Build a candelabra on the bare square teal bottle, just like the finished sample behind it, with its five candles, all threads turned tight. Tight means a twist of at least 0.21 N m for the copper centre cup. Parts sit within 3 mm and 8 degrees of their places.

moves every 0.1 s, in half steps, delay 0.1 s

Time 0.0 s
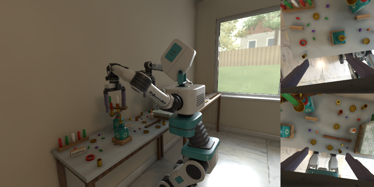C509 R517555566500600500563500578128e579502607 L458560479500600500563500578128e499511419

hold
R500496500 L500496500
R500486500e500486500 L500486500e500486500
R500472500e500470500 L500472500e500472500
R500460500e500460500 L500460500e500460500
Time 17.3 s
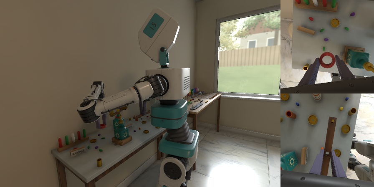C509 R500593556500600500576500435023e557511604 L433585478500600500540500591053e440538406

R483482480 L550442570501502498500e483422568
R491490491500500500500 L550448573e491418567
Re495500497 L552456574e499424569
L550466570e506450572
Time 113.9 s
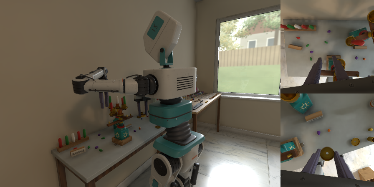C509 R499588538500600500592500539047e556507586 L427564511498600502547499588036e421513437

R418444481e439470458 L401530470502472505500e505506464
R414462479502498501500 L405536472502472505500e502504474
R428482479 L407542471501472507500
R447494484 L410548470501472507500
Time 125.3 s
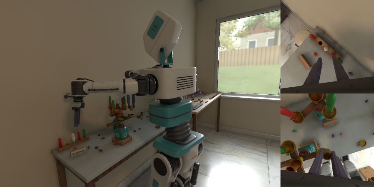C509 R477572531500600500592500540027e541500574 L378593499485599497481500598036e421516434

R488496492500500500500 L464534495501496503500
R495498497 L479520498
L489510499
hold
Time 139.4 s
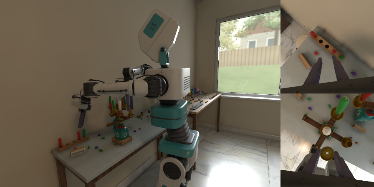C509 R476566500501600501531499595047e509497570 L384595500472596495484500599036e436519435

R455500475499492502500 L465524529500500504500
R471504487499494502500 L478512518
R485502495 L488506510
L494502504
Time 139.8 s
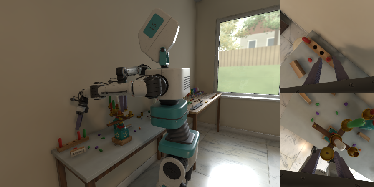C509 R468566495500600500525500597047e504498561 L377599506470595495484500599036e440524448

R498500499
hold
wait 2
R522514493 L498528499
R540528487 L498558499
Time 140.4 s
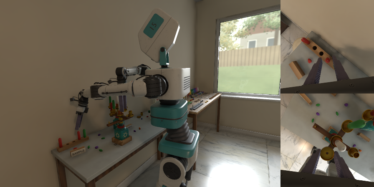C509 R467566495500600500525500597047e504498561 L377600506470595495484500599036e440524448

R530528490 L500570500
R509520496 L500564500
R501518498 L500544500
R500520500 L498522499502500501479
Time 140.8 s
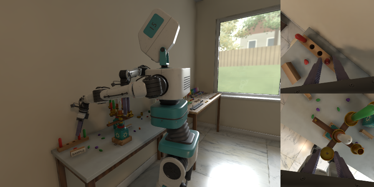C509 R473571493500600500525500597047e504500562 L377613506470595495484500599036e443532452

R502524501 L500508500
R500526500
R500516500
hold
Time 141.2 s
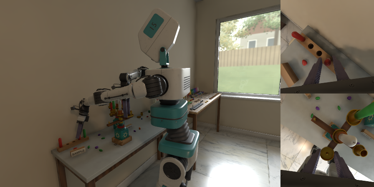C509 R473576493500600500525500597047e503502562 L377616506470595496484499599036e443533452

hold
hold
L500500500500500500495
hold
hold
R500502500500500500515
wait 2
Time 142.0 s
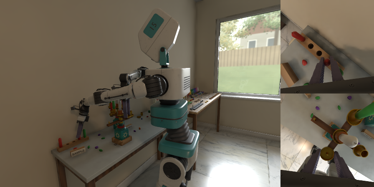C509 R473576493500600500525500597047e503503562 L377616506470595496484499599019e443533452

hold
hold
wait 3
R500486500 L500476500
R502474505500500500482 L502450501e487466486
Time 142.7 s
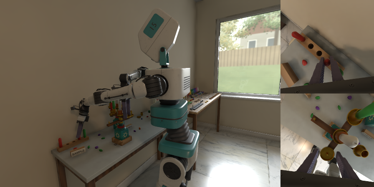C509 R473577493500600500525500597062e503503562 L377616506470595496484499599019e443533452

R505474521500504500500 L503424504500502500500e485452486
R510480539501508503500 L510410507498506499500e488450480
R513484563501512503500 L521404515498510499500e488450483
R518484583502516501500 L533404523500512500500e490448488
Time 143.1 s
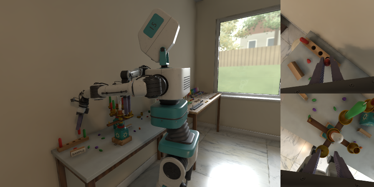C509 R474571499499600500529500596044e506500566 L378598507469595497488500599019e440524448

R521488596502518501500 L541406530500510500500e497450492
R522494603501520503500 L551412533501510498500e500452500
R521500605501520503500 L559418534499512497500
R521504605502520501500 L562420536498512499500
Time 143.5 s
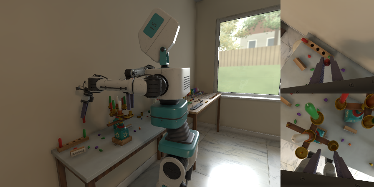C509 R478569521497600501542501591044e519499582 L388578514469595500496499600019e439513445

R521508605502520501500 L570428535500510500500
R519512604502520501500e576508545 L575434534500510500500
R519516604504520502500 L580438532500512500500
R517516603504520502500 L585444532499512497500
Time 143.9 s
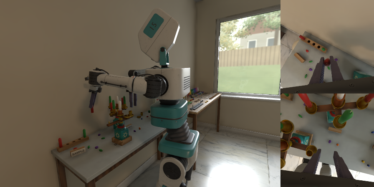C509 R482571544496600502555501583044e536502595 L403562522469595502505499600019e440505447

R519520604504520502500 L591452528499510497500e514466516
R516524605504520502500 L595460526500510500500e515466514
R517526603504520502500 L598468519500512500500e513474514
R516528600504520502500 L602478516501512498500e512480515
